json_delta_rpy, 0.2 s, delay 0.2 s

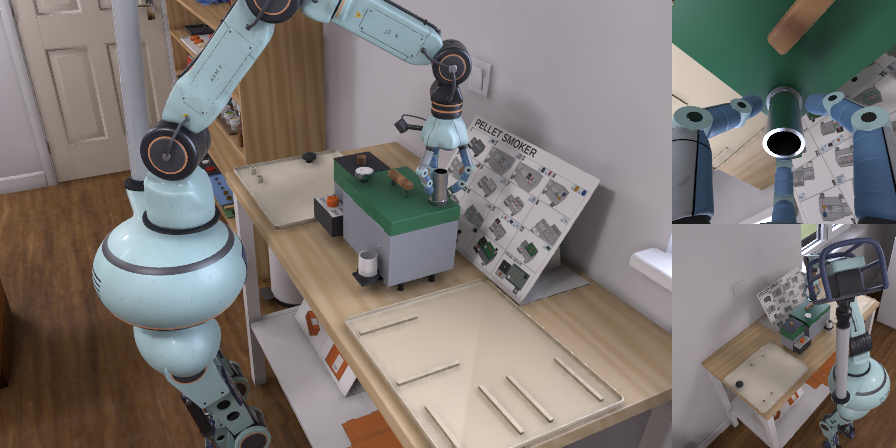R 477 -261 235, 0 0 -100, 97 25 0, 46, tips 0 -31 146, 27 15 147, -27 16 147. Base. Camera -185 -1200 786, 36 79 -50, 91 -41 -1

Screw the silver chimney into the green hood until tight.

{"arm": {"rotation": {"roll": 0.4, "pitch": 0.4, "yaw": 21.9}, "grip": 0.29, "thumb": {"thumb_x": 0.0, "thumb_y": 4.9, "thumb_z": 0.0}, "index": {"index_x": -5.2, "index_y": -2.0, "index_z": 0.0}, "middle": {"middle_x": 3.9, "middle_y": -1.9, "middle_z": 0.0}}}
